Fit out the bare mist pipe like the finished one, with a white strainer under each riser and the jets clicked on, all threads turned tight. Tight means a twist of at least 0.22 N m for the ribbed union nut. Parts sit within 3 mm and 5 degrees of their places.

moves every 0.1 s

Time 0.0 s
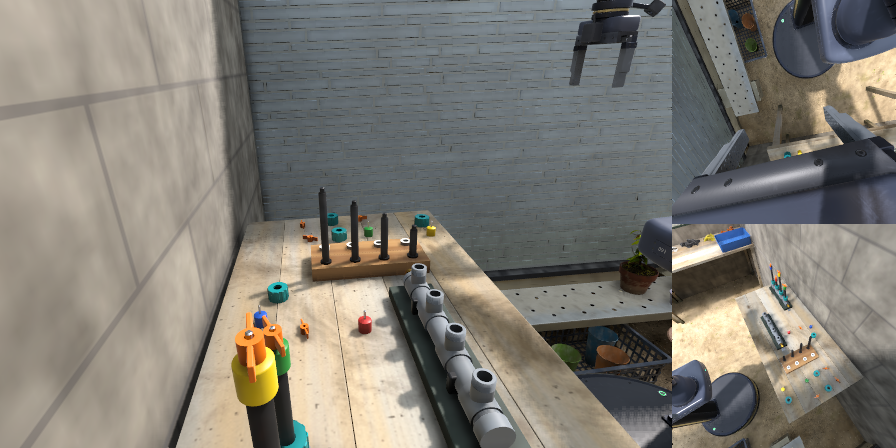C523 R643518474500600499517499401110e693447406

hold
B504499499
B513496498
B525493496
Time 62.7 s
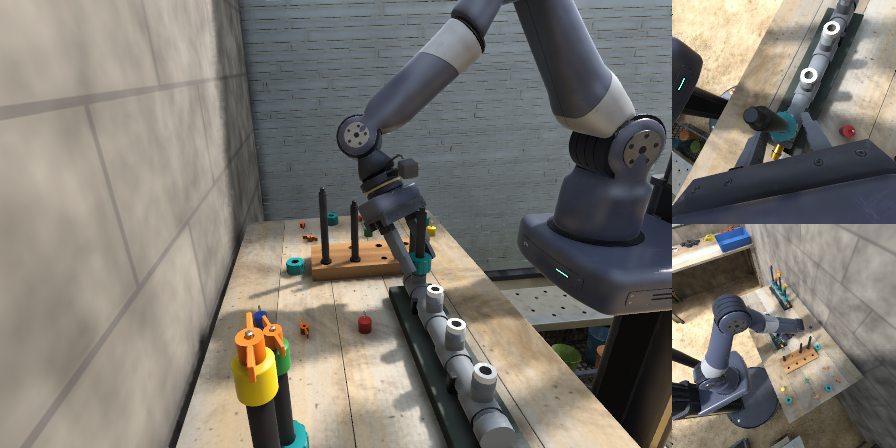C523 R532579387544583465437500422049e567469416

R502500501500449500500
R502499502500450500500
R501499502500450500500
R501500502500449500500
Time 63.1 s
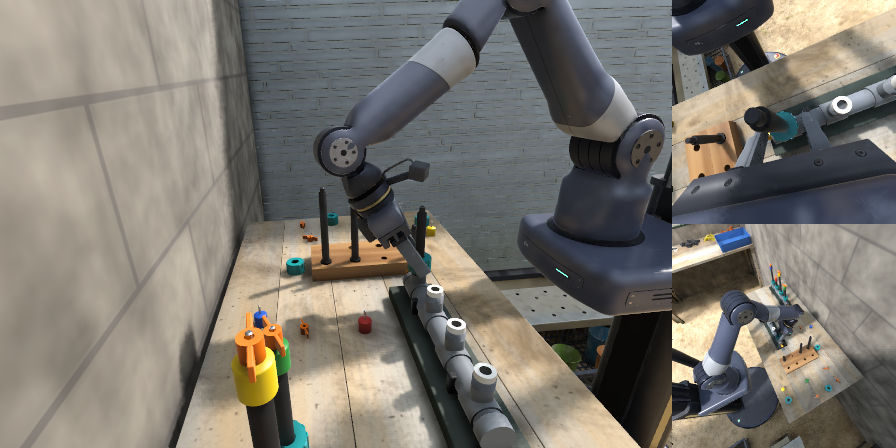C523 R532579388556583505508500400049e562475405

R501500502500449500500
R500500503500449500500
R500499503500449500500
R500499502500449500500
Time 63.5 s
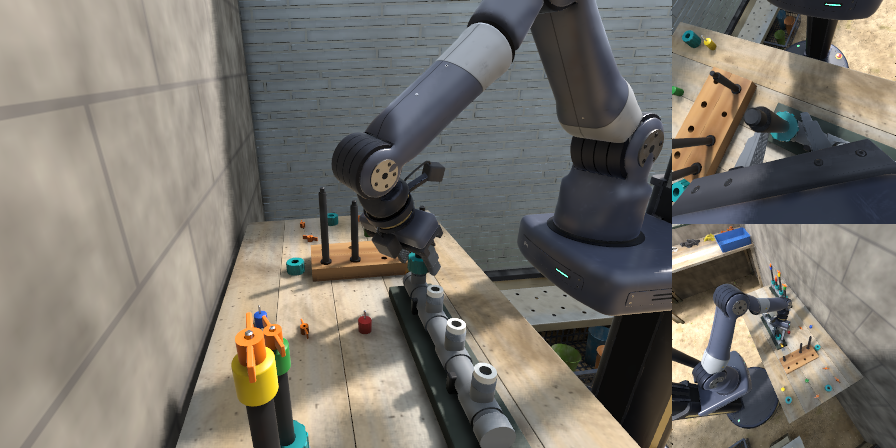C523 R532580388537583542575500434049e566475394

R499499502500449500500
R498499502500449500500
R499499501500449500500
R499499501500449500500
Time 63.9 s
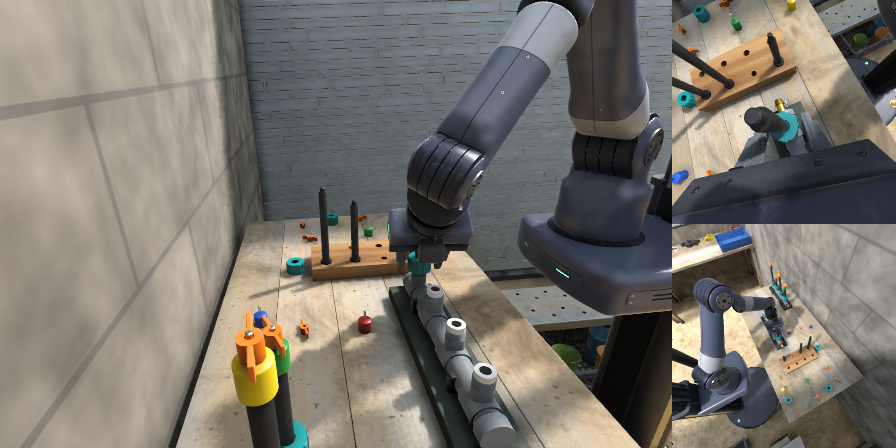C523 R531579389497583556600499506049e578468389

R499499501500450500500
R499499500499450500500
R499499499499451500500
R500499500500458500500
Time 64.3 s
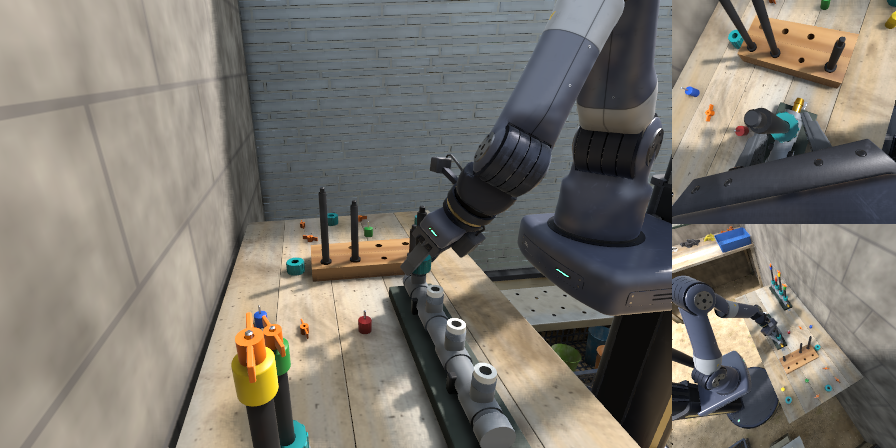C523 R531579388461583540570499571049e589460393

R500500500500466500500
R499500500499476500500
R500500500499486500500
R500499500500494500500
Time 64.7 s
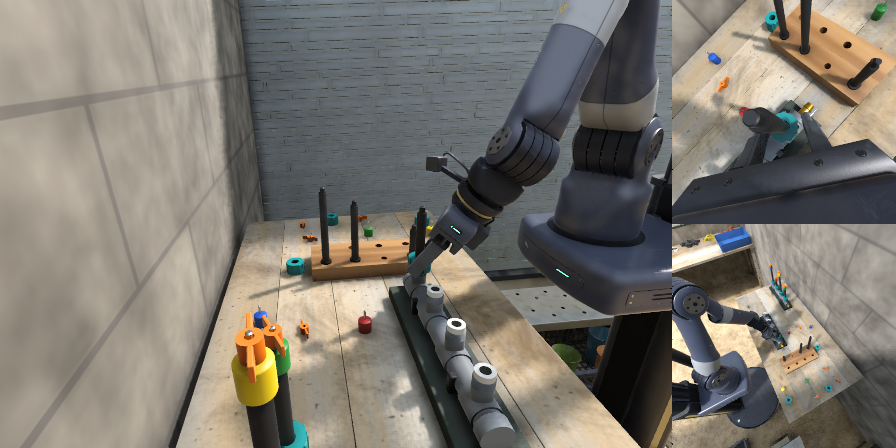C523 R530579388451584525545499590049e593456398

hold
hold
hold
R500500501500504501479
R500500502500510501500
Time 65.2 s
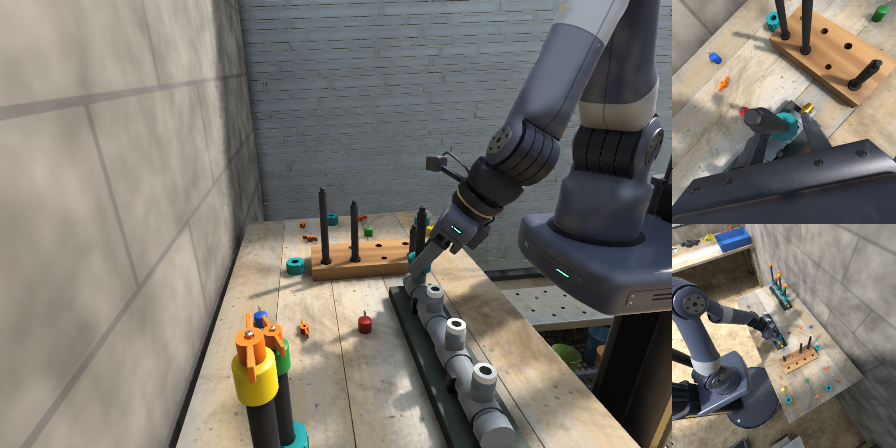C523 R530579388451583526546499589045e593457398

R501500502500519500500
R501500501499527500500
R501500501499534500500
R501500501500538500500
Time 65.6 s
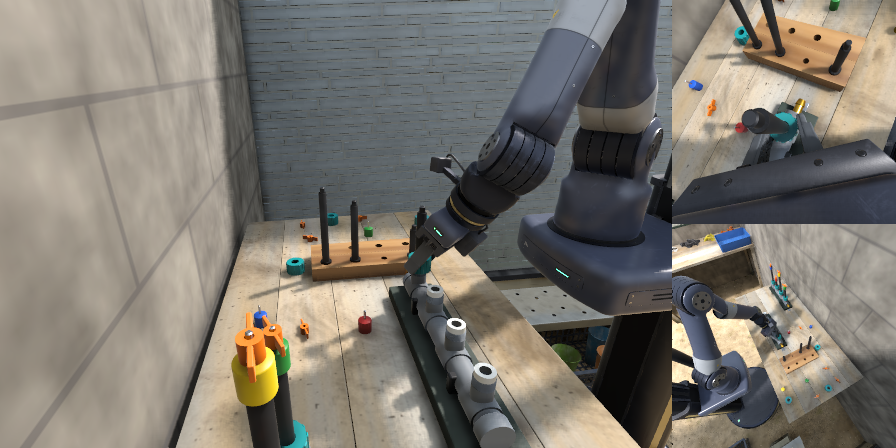C523 R531579388464583543576499565037e589460393

R501500501500540500500
R501500501499541500500
R501500501500540500500
R501500501500541500500
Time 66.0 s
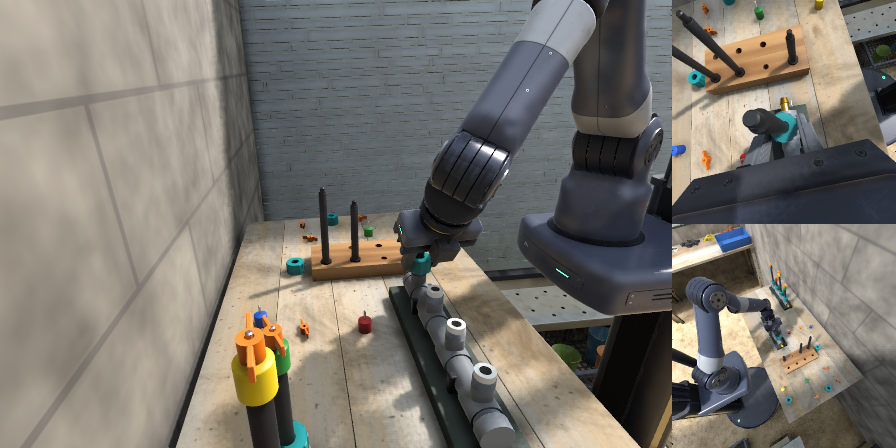C523 R531579389495583556599499510037e580467389

R501500500500540500500
R501500500500540500500
R501500500500540501500
R501500500500540501500
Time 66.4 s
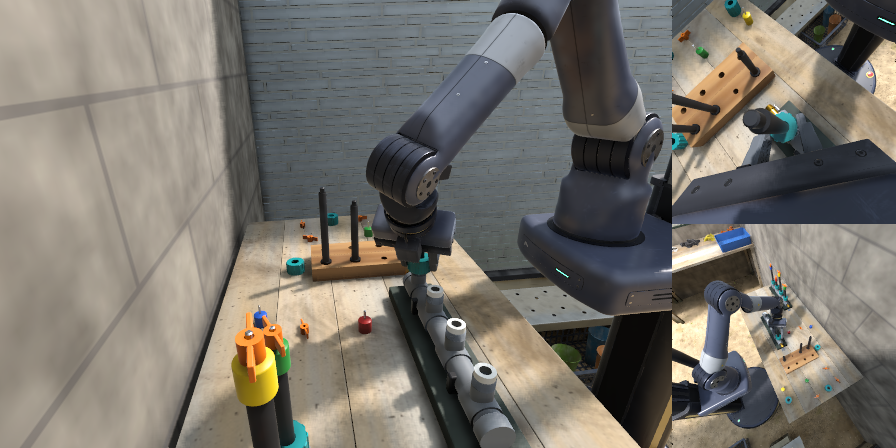C523 R532580389527583549588499453037e571473391

R501500499500541500500
R501500499500541500500
R501500499500541501500
R500500499500541501500
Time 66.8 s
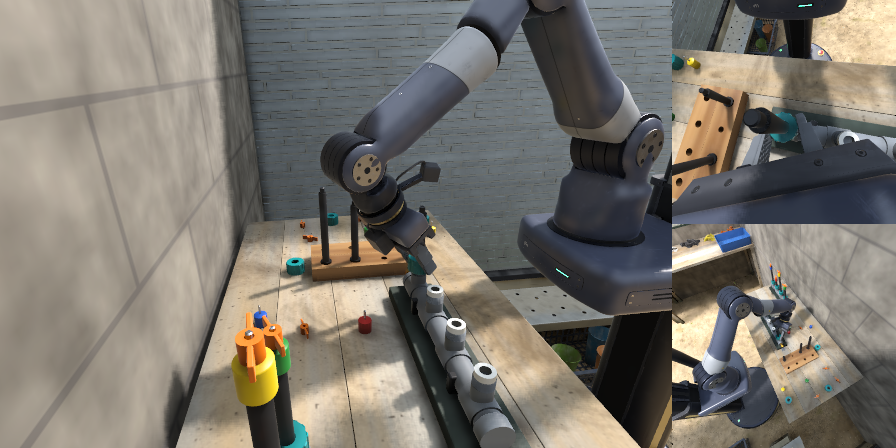C523 R532580388551582525545500411037e564476397

R500500499500540501500
R500500499500540501500
R500500499500540501500
R500500499500541500500
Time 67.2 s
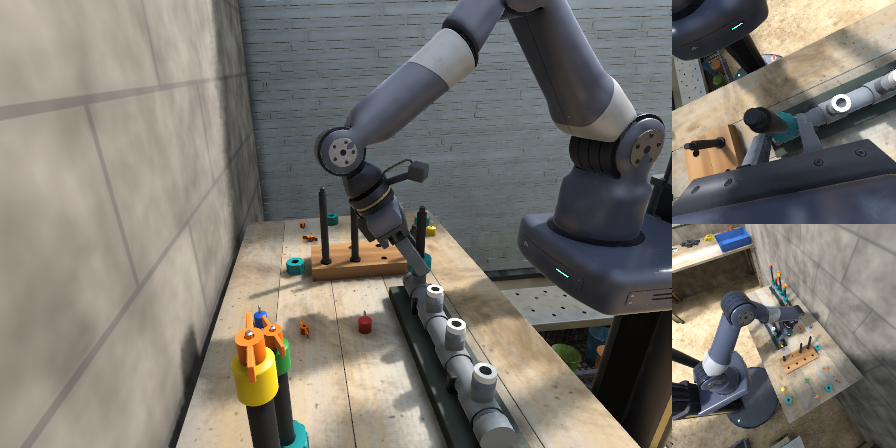C523 R533580387556582492486500401037e562475407

R499500499500541500500
R499500499501541501500
R499500499501540500500
R499500499500540500500
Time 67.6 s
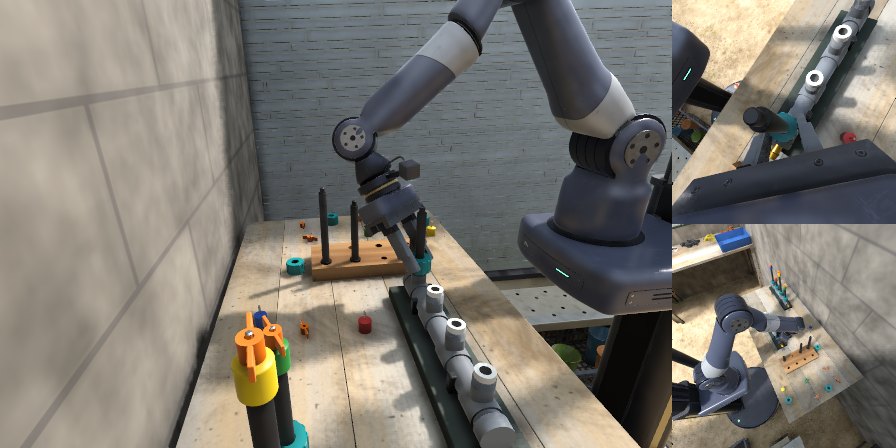C523 R532580387542582462432501427037e566469415

R499500499501540500500
R498500500501540500500
R498500500500540500500
R498500500500540500500
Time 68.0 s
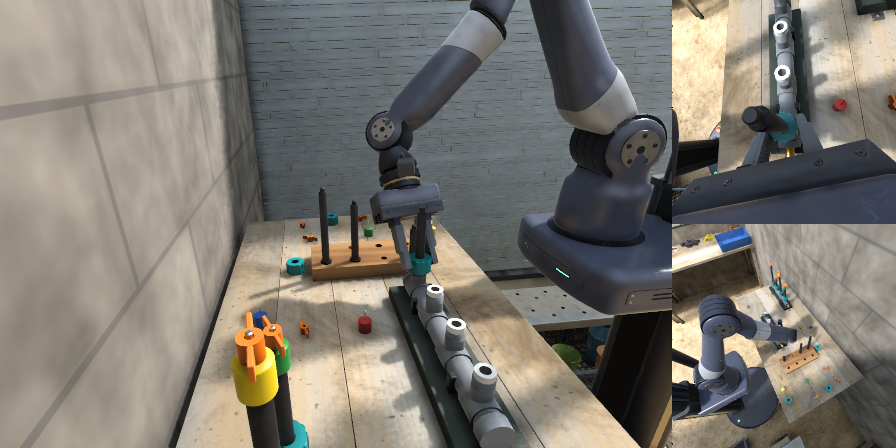C523 R532580386513583445402501479036e575463420

R498500500501541500500
R498500500501539500500
R499500501500535500500
R499500501500531500500
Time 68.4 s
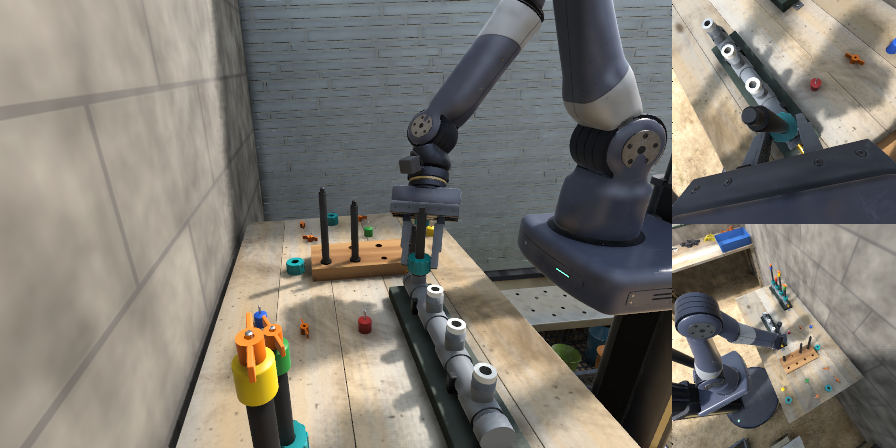C523 R531580386480583448407501536036e584457420

R499500501501522500500
R500500501500512500513
R500500501500501500500
R501500500500492500500
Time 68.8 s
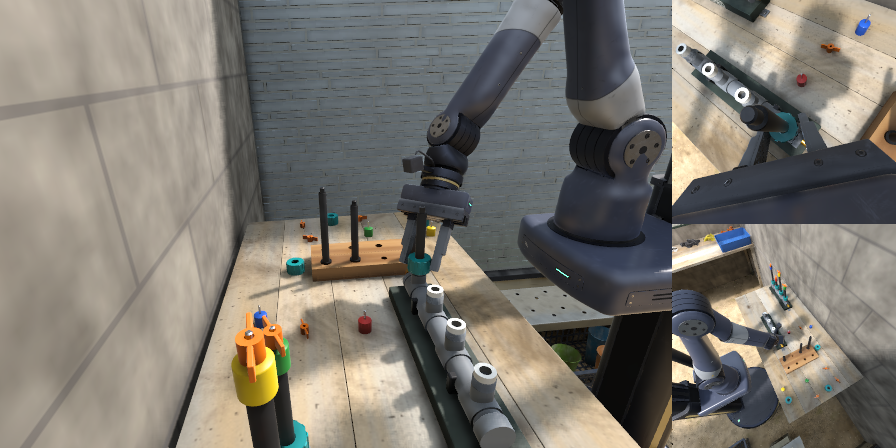C523 R531580387470583453416501555047e588455418

R501499499500480500500
R501499500500470500500
R501500500500461500500
R503500500500454500500
